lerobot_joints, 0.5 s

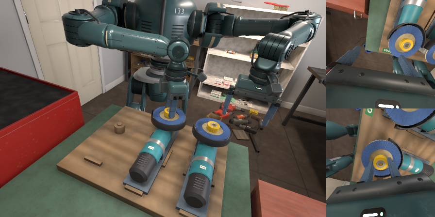R joints 87 3 -92 90 -93 87 160, 396 72 967, 0 0 -100, 96 29 0, 38. L joints 109 62 -113 107 -83 82 -154, 437 305 1007, 0 0 -100, -30 -95 0, 110. Torso joints 432. Base. Camera 894 54 1292, -84 -1 -54, -8 99 10
{"right_j1.pos": 86.9, "right_j2.pos": 3.2, "right_j3.pos": -92.4, "right_j4.pos": 89.9, "right_j5.pos": -93.0, "right_j6.pos": 87.4, "right_j7.pos": 160.0, "right_grip.pos": 35, "left_j1.pos": 109.4, "left_j2.pos": 61.8, "left_j3.pos": -112.7, "left_j4.pos": 107.2, "left_j5.pos": -83.0, "left_j6.pos": 82.2, "left_j7.pos": -154.3, "left_grip.pos": 100, "t1.pos": 431.6, "forward.pos": 0.0, "left.pos": 0.0, "turn_left.pos": 0.0}

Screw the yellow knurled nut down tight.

{"right_j1.pos": 87.5, "right_j2.pos": 3.3, "right_j3.pos": -93.0, "right_j4.pos": 90.2, "right_j5.pos": -92.7, "right_j6.pos": 86.6, "right_j7.pos": 113.7, "right_grip.pos": 48, "left_j1.pos": 109.4, "left_j2.pos": 61.8, "left_j3.pos": -112.7, "left_j4.pos": 107.2, "left_j5.pos": -83.0, "left_j6.pos": 82.2, "left_j7.pos": -154.2, "left_grip.pos": 100, "t1.pos": 431.7, "forward.pos": 0.0, "left.pos": 0.0, "turn_left.pos": 0.0}
